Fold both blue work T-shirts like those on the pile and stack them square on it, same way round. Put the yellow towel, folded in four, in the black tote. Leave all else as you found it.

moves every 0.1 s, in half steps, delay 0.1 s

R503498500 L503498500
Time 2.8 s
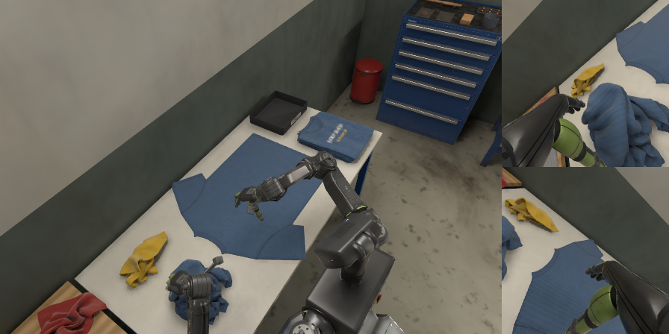C547 R485772452500600499421500561096t515488623i521606624m504606625r487607622l472604602e559747486 L434782378500600500580500439096t515512623i521394624m504394625r487393622l472396602e455778301

R516490515500506500500
R539480539500516500500e541478512
R552472554500522500500e561468515
R557470557500522500500e566464511
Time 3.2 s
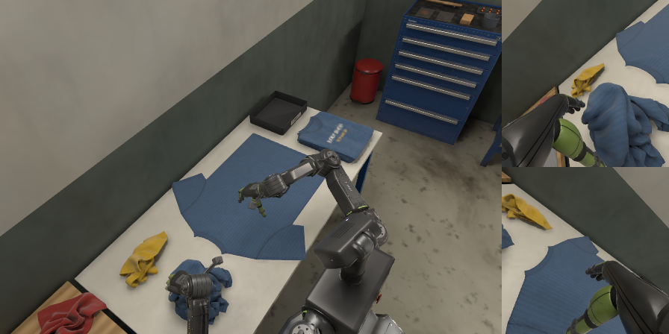C547 R490769458500600499426500567096t515488623i521606624m504606625r487607622l472604602e563745487 L434782378500600500580499439096t515512623i521394624m504394625r487393622l472396602e455778301

R557470557500522500500e563470508
R554468557500524500500e564470505
R552470556500524500500e560476503
R553470558500522500500e556482501
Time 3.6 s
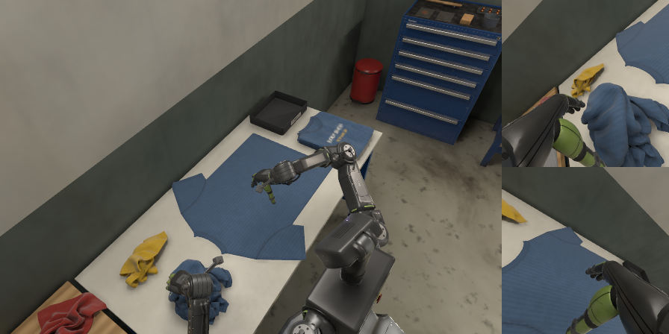C547 R501763470500600499438501578096t515488623i521606624m504606625r487607622l472604602e577738490 L434782378500600500580500439096t515512623i521394624m504394625r487393622l472396602e455778301

R554470557502522499500e556480498
R556470556502524499500e554480495
R553470555503524500500e552482494
R554470557500522500500e550484493
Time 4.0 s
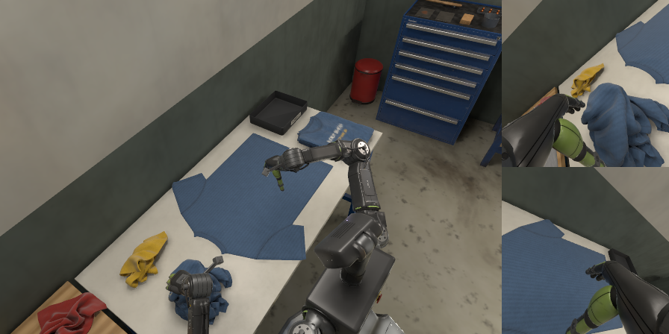C547 R512757482500600500452500588096t515488623i521606624m504606625r487607622l472604602e590734490 L434782378500600500580500439096t515512623i521394624m504394625r487393622l472396602e455778301

R554468557500522500500e548484492
R554470557502524499500e544486490
R556474556502524499500e542488489
R559474556500522500500e543492491
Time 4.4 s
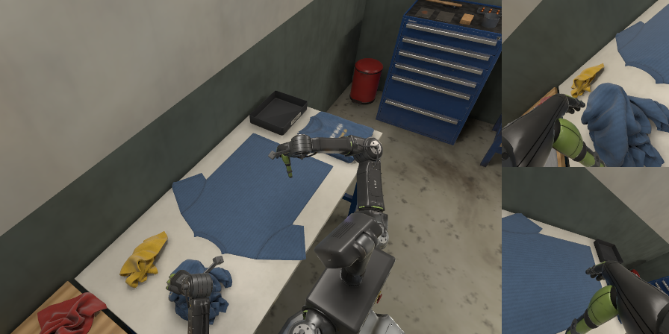C547 R524751495500600500468500595096t515488623i521606624m504606625r487607622l472604602e600731488 L434782378500600500580499439096t515512623i521394624m504394625r487393622l472396602e455778301

R559478556500522500500e542494489
R558478559503524500500e536498491
R558478559503524500500
R558478559500524500500
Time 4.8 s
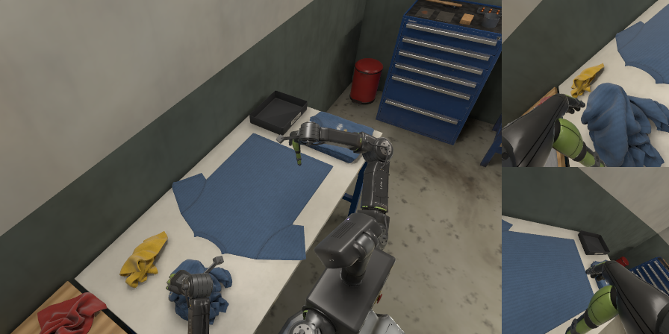C547 R536747508499600500485500599096t515488623i521606624m504606625r487607622l472604602e609730486 L435782378500600500580500439096t515512623i521394624m504394625r487393622l472396602e455778301

R560480558500524500500
R559478556502522499500
R558478559502522499500
R558478559502522499500
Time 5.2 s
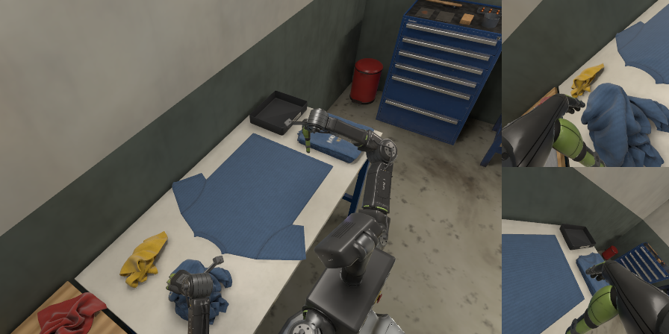C547 R549743521500600500502500600096t515488623i521606624m504606625r487607622l472604602e613732486 L435782378500600500580500439096t515512623i521394624m504394625r487393622l472396602e455778301

R557478557502524499500
R559476556502524499500e504492495
R559478556500524500500e504488492
R559478556501522502500e500494497
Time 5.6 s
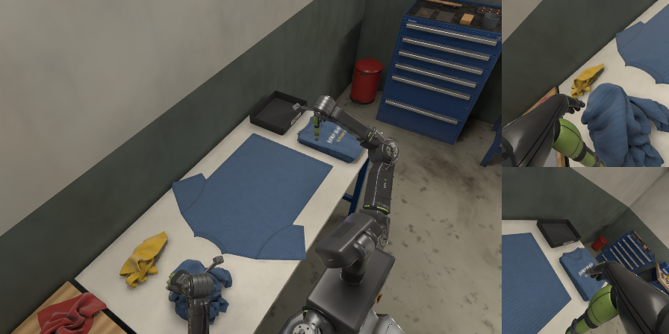C547 R561738534500600500520500598096t515488623i521606624m504606625r487607622l472604602e615732486 L435782378500600500580500439096t515512623i521394624m504394625r487393622l472396602e455778301

R544484542502516499500e497496500
R519492519502508499500
R503496500
hold
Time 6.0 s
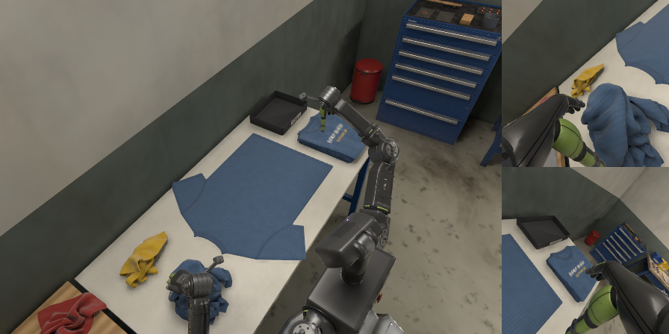C547 R568736541500600500529500596096t515488623i521606624m504606625r487607622l472604602e615731485 L435781378500600500580500439096t515512623i521394624m504394625r487393622l472396602e455778301

hold
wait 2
R499496498
hold
R500496497
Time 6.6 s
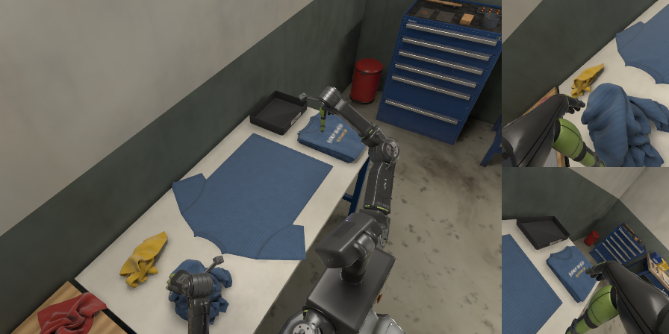C547 R568736541500600500529500596096t515488623i521606624m504606625r487607622l472604602e615731485 L435782378500600500580500439096t515512623i521394624m504394625r487393622l472396602e455778301

hold
hold
L502496499
R500490497 L502490499
R500480497e500482500 L500480497e500482500
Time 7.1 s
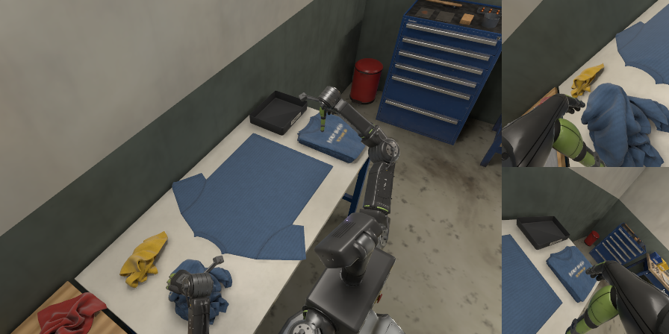C547 R568736541500600500529500596096t515488623i521606624m504606625r487607622l472604602e615731485 L435781378500600500580500439096t515512623i521394624m504394625r487393622l472396602e455778301

R500468497e502468499 L499470498e500468497
R502458499e500460500 L499458498e500460500
R502450499e494456499 L502450499e498458504
R499448498e494454499 L502450499e498458504
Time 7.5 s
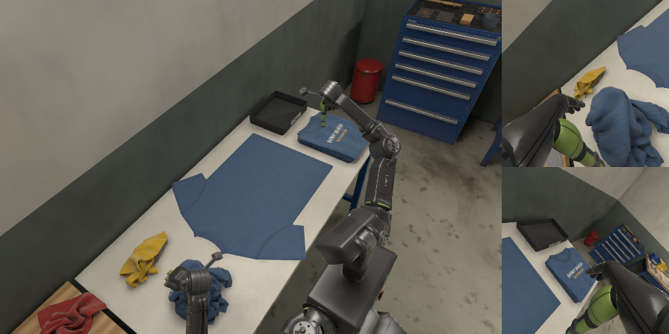C547 R568728541500600500529500596096t515488623i521606624m504606625r487607622l472604602e615725485 L435774378500600500580500439096t515512623i521394624m504394625r487393622l472396602e455772302

R500454497e500458500 L500458497e500460500
R502456499e500458500 L500456497e500458500
R502454499e500458500 L500454497e500456500
R500454497e500456500 L502454499e500458500
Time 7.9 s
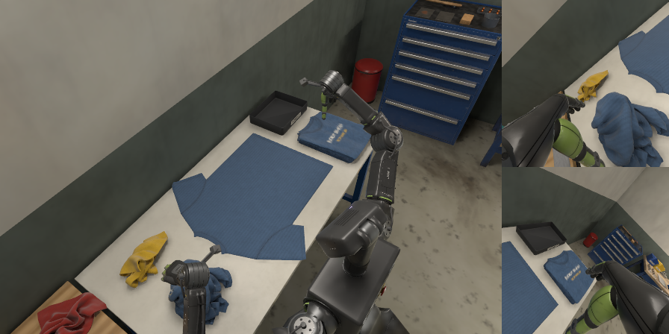C547 R568718541500600500529500596096t515488623i521606624m504606625r487607622l472604602e614715485 L435764378500600500580500439096t515512623i521394624m504394625r487393622l472396602e454763302

R500456497e502456499 L502456499e500456500
R502460499e503460500 L502460499e502458499
R503454498e500458500 L500456497e500458500
R502458496e500460500 L500458497e500460500
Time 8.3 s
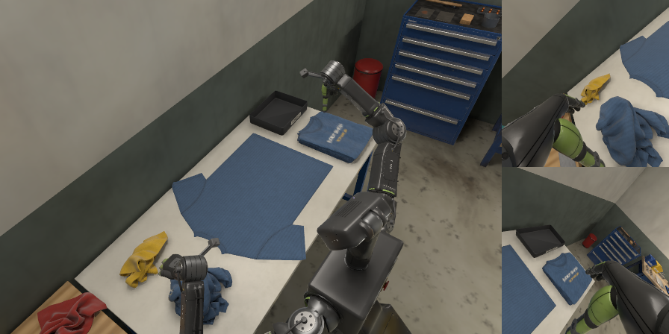C547 R568709541500600500529500596096t515488623i521606624m504606625r487607622l472604602e614706485 L435755378500600499580499439096t515512623i521394624m504394625r487393622l472396602e454753302

R502458496e500462500 L500458497e500460500
R500460497e501462502 L500460497e500462500
R500456497e500458500 L502456499e500458500
R500454497e500458500 L502456499e500458500
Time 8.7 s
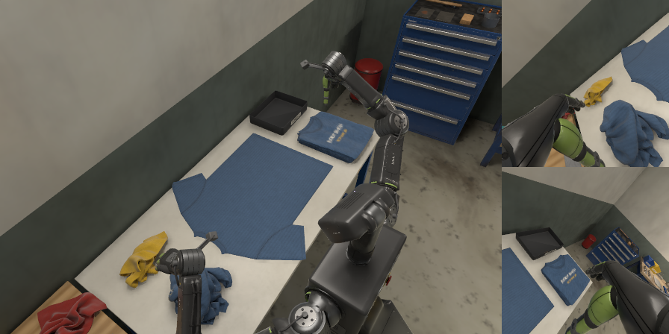C547 R568700541500600500529500596096t515488623i521606624m504606625r487607622l472604602e614697485 L434746378500600499580499439096t515512623i521394624m504394625r487393622l472396602e454745302

R503454498e500458500 L502456496e500458500
R503460498e503462500 L502462496e500460497
R502470496e507466502 L502470499e502464493
R500484497e504480502 L502484499e502478496
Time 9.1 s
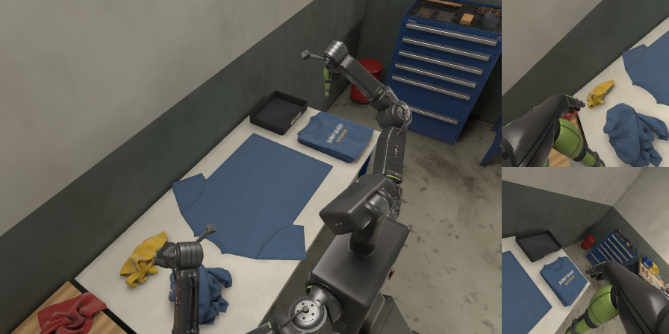C547 R568692541500600500529500596096t515488623i521606624m504606625r487607622l472604602e614688485 L435738378500600500580500439096t515512623i521394624m504394625r487393622l472396602e454735302

hold
hold
hold
R502494496
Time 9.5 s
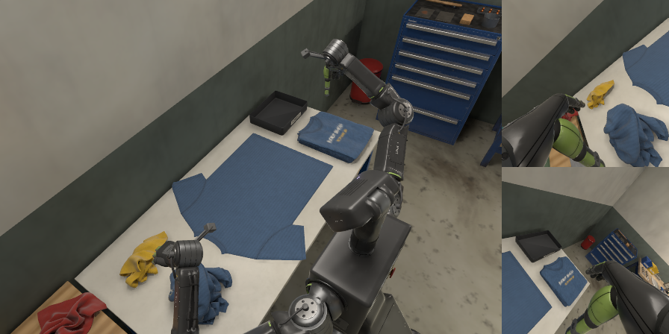C547 R568691541500600500529500596096t515488623i521606624m504606625r487607622l472604602e615686485 L435737378500600499580499439096t515512623i521394624m504394625r487393622l472396602e455733301

hold
B500498500
B500493500
B499484500
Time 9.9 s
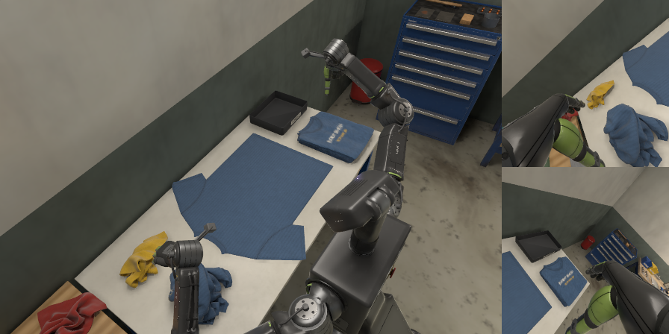C547 R568691541500600500529500596096t515488623i521606624m504606625r487607622l472604602e615686485 L435737378500600500580500439096t515512623i521394624m504394625r487393622l472396602e455733301

B498475500
L509494506 B497467500
B497459500
B497452500
